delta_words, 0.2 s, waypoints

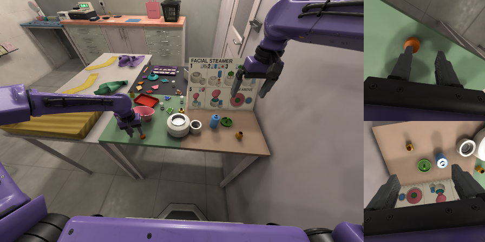R 245 278 369, 0 100 0, -100 0 4, 94. L -238 528 360, 1 100 0, -98 1 -22, 42. Base. Camera 568, 0 77 64, 100 0 0

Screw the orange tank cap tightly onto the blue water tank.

R right 0 L right 18 near 1 tipaway 0
